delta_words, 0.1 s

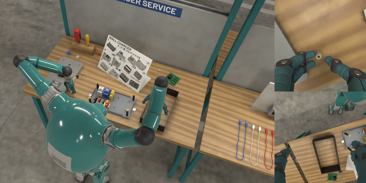R 213 1324 836, 0 100 0, -84 0 54, 126, tips 0 -75 146, 12 74 147, -12 74 147. L -371 1699 1184, 1 100 0, 67 -1 -74, 20, tips 0 19 145, 12 -18 147, -12 -18 147. Base. Camera 1737, 6 81 58, 100 -8 0

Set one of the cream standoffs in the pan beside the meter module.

L right 1 down 16 near 1 open 1t500501500i500500499m500499499 B500500500
